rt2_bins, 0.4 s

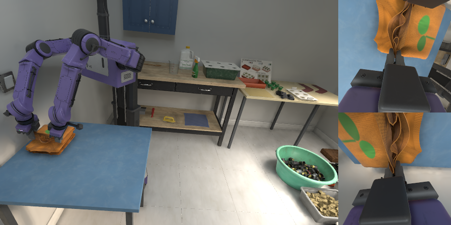R 533 -45 880, -14 -29 -95, 82 50 -27, 9. L 471 79 878, -4 -42 -91, -82 -50 27, 7. Base. Camera 848 910 1507, -77 -41 -49, -51 85 9

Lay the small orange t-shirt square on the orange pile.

0 129 128 127 128 128 128 236 129 128 127 128 128 128 239 128 128 128
